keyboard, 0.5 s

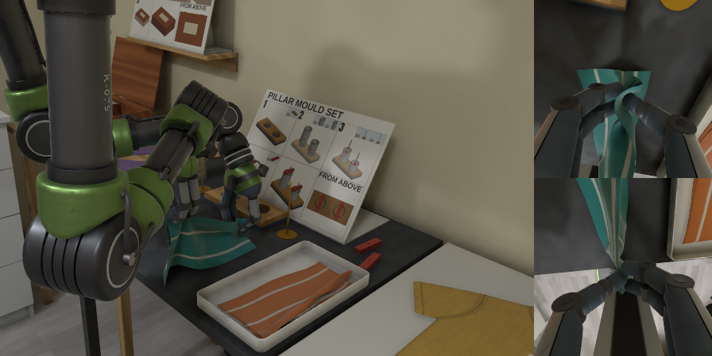R -149 452 883, 0 100 1, 69 0 -73, 0, tips 0 -4 142, 12 7 144, -12 8 144. L -36 542 1013, -5 100 4, 76 6 -65, 0, tips 0 7 143, 12 -8 145, -12 -8 145. Base. Camera 1394, 2 39 92, 100 -5 0

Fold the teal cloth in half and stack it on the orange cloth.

L> d17 r57 w12 k1 e2 l2
